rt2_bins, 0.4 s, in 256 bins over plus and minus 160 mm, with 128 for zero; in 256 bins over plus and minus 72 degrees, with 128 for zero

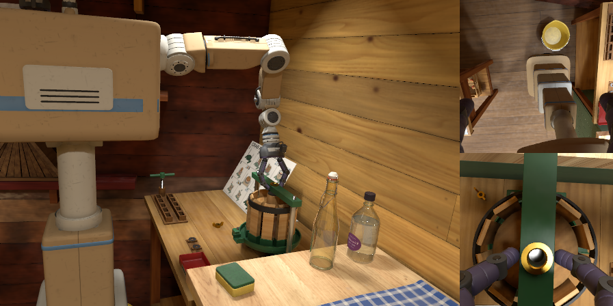R 13 -632 1052, -34 0 -94, -4 100 1, 35, tips 0 -26 145, 0 26 146. L 390 123 1491, 0 0 -100, 0 -100 0, 126, tips 0 75 146, 0 -74 147. Base. Camera -1060 -61 1476, 91 -34 -25, -33 -94 6

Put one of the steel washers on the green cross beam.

0 128 128 128 128 128 128 176 128 127 128 128 129 128 128 128 128 128 128 128 0 128 128 128 128 128 128 128 128 128
